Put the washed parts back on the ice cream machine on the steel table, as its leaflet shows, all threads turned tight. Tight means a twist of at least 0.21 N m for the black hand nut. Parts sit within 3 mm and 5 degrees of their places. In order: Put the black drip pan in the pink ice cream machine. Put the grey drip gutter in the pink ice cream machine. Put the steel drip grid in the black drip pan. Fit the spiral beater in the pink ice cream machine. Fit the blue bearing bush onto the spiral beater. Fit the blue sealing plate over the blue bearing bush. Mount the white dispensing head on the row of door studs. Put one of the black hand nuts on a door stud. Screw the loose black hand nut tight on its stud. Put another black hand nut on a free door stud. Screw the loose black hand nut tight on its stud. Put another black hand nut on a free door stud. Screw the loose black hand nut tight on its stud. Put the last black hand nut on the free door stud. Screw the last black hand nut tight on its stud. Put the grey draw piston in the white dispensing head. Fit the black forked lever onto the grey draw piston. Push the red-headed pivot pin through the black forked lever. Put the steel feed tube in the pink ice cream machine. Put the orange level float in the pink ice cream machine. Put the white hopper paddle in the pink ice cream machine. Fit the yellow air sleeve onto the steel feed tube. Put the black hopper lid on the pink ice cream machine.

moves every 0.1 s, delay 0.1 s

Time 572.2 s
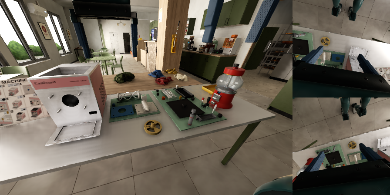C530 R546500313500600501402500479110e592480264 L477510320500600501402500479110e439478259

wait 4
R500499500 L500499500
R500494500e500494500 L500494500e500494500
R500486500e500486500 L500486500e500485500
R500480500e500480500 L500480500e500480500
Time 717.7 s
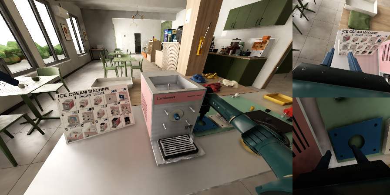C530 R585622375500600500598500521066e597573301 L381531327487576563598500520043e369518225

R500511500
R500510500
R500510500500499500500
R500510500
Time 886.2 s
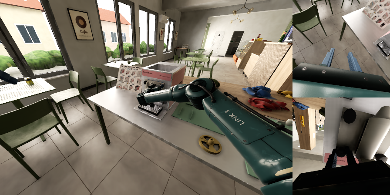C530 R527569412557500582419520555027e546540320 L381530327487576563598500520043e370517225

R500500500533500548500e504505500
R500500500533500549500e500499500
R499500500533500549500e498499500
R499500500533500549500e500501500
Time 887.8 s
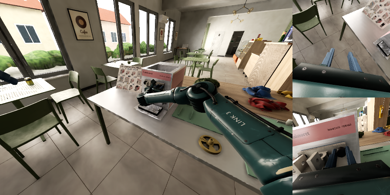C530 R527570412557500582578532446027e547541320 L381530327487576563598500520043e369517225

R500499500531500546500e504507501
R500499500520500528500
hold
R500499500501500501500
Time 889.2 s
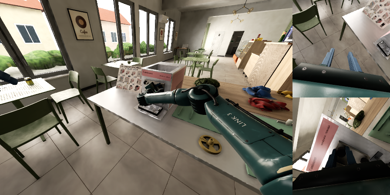C530 R527570412557500582562565457028e548543320 L381530327487576563598500520043e369517225

R500499500468500452500
R500502500467500451500
R500501500467500452500
R500501500467500452500
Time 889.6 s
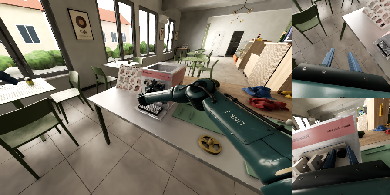C530 R527569412557500583581482444034e545538320 L381530327487576563598500520043e369517225

R500501500467500452500
R500500500467500451500
R500500500467500451500e495494498
R500500500467500451500e500498499
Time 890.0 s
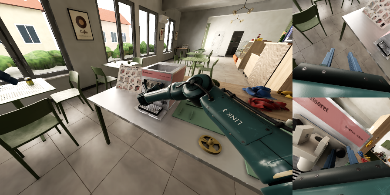C530 R527569412556500583540413472034e542534319 L381530327487576563598500520043e370517225

R500500500467500451500e501500500
R500500500467500452500e502500500
R500501500467500452500e501502501
R500500500467500451500e500500500
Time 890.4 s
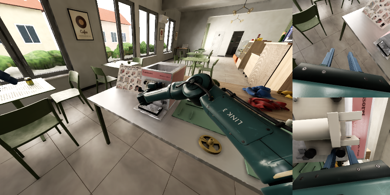C530 R527569412556500583469407522034e542534319 L381530327487576563598500520043e370517225

R500500500467500451500e499500500
R500500500467500452500e500500500
R500500500468500452500e499500500
R500500500467500451500e500501500
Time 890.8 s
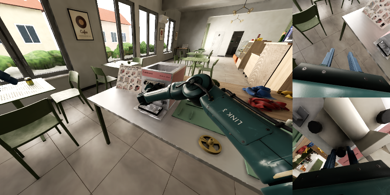C530 R527570412557500582421471554034e542535319 L381530327487576563598500520043e370517225

R499500500467500451500e499501500
R500500500467500451500e499500500
R500499500468500452500e500500500
R500499500467500452500e499499500
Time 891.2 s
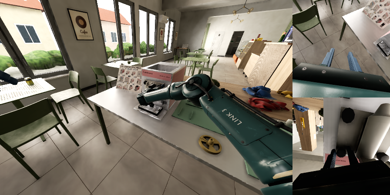C530 R527569412557500582437565543034e542535319 L381530327487576563598500520043e370517225

R501500500467500451500e498500501
R500500500472500458466e500501500
R500501500494500492500
R500500500519500529500
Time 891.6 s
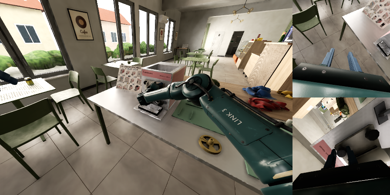C530 R527569412557500582468592521027e542535319 L381530327487576563598500520043e370517225

R500499500531500546500
R500499500533500549500
R500499500533501549500
R500499500533500549500
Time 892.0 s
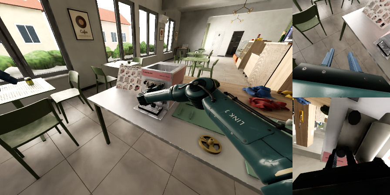C530 R527569412557501582422531554026e546539320 L381530327487576563598500520043e370517225

R500499500533500549500
R500499500533501548500e501503500
R500499500533500549500e500498500
R500499500533500548500e500499500
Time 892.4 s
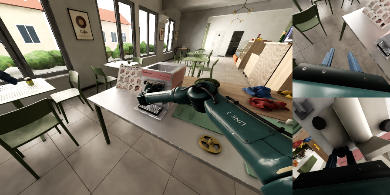C530 R527570412556501583431446548026e547541320 L381530327487576563598500520043e369517225

R500499500533501548500e499499499
R500499500533500549500
R500499500533500549500e501500500
R500499500533500549500e499498500
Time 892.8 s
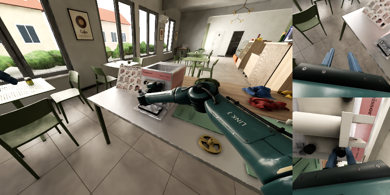C530 R527570412556500583491401506026e548541320 L381530327487576563598500520043e369517225

R500499500533500549500e500500500
R500499500533500549500e499499500
R500499500533500549500e498498500
R500499500532500549500e499501501
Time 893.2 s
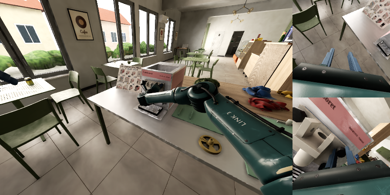C530 R527570412556500583565438456026e547541320 L381530327487576563598500520043e369517225

R500499500532500548500e499502501
R500499500533500548500e498499500
R500499500533500549500e499499500
R500499500533500550500e500502501
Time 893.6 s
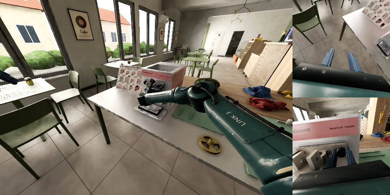C530 R527570412556500583582510444026e547541320 L381530327487576563598500520043e369517225

R500499500533500549500
R500499500531500545500
R500499500519500529500
R500499500507500510500
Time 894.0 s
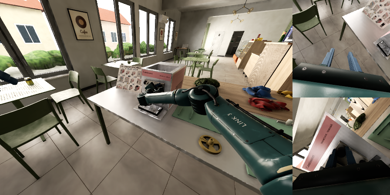C530 R527570412556500583555575463026e549544321 L381530327487576563598500520043e369517225

hold
hold
R500499500486501479510
R500499500473500459508
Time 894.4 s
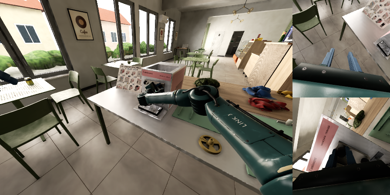C530 R527570412557500582563565457027e548544321 L381530327487576563598500520043e369517225

R500499500468500452500
R500501500467500451500
R500501500467500452500
R500500500467501452500
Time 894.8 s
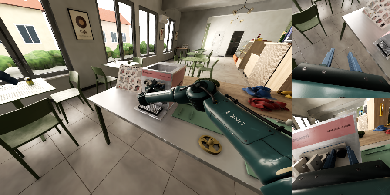C530 R527569412556500583581483445034e546539320 L381530327487576563598500520043e369517225

R500500500467500451500e489488498
R500500500468500452500
R500500499468500452500e494494499
R500501500467500452500e500501501
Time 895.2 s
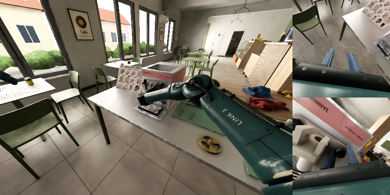C530 R527569412556499583540413472034e542535319 L381530327487576563598500520043e370517225

R500500500467500451500
R500500500468500452500e500499500
R499499500467500452500e502502501
R501501500467500451500
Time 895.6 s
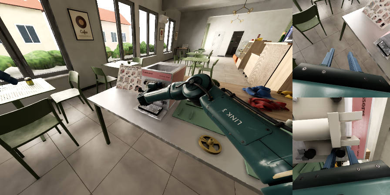C530 R527569412556500583469407521034e542535319 L381530327487576563598500520043e370517225

R500500500467500451500e500500500
R499499500467500451500e502501500
R501501500467500451500e501500500
R500500500467500451500e499500500
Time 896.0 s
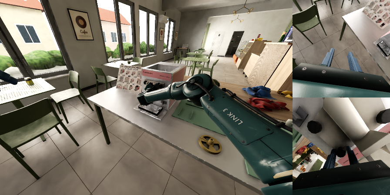C530 R527569412556500583421472554034e542534319 L381530327487576563598500520043e370517225

R499500500468500452500e499501500
R500500500468500452500e500502501
R500500500468500451500e499500500
R501500500467500451500e499499500
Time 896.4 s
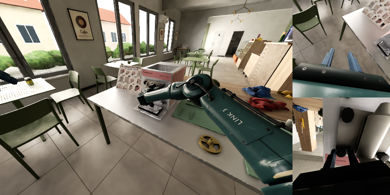C530 R527570412556500583432557546034e542535319 L381530327487576563598500520043e369517225

R500500500467500452500e499501501
R500499500471501457466
R500500500495500491500
R500500500520500529500
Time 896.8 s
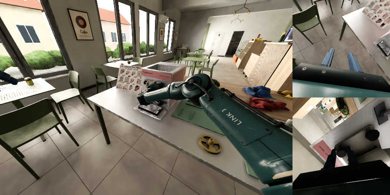C530 R527570412556500583468592522028e541534319 L381530327487576563598500520043e370517225

R500499500531500546500
R500499500532500549500e513512503
R500499500532500548500
R500499500533500549500
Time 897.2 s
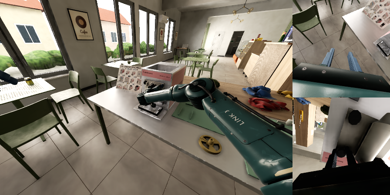C530 R527570412557501582421531554027e546539320 L381530327487576563598500520043e369517225

R500499500533500548500e505505500
R500499500533500548500e502502500
R500499500533500549500e501500500
R500499500533500549500e500499500
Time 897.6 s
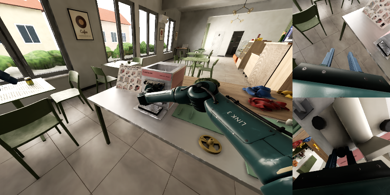C530 R527570412556500583431445547027e548541320 L381530327487576563598500520043e370517225

R500499500533500548500e500501500
R500499500533500549500e501501500
R500499500533500548500e499500500
R500499500533500548500e499500500
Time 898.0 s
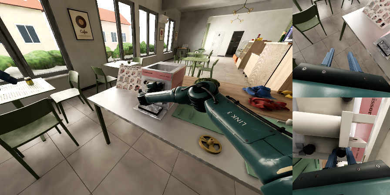C530 R527570412556500583491401506027e548541320 L381530327487576563598500520043e370517225

R500499500533500549500e500501500
R500499500533500549500e499499500
R500499500533500549500e499500500
R500499500533500549500e500501500
